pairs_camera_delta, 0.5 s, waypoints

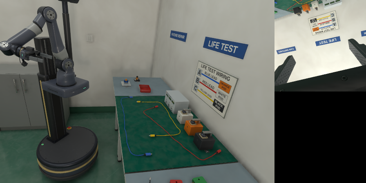R -575 -206 1004, 96 25 16, -5 -37 93, 110. Base. Camera 665, 8 -91 -40

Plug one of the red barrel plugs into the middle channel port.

position x=-1 y=+0 z=+0 rotation rx=+0.1 ry=+0.0 rz=+0.0 | base forward=+91 left=-84 turn_left=+9.6
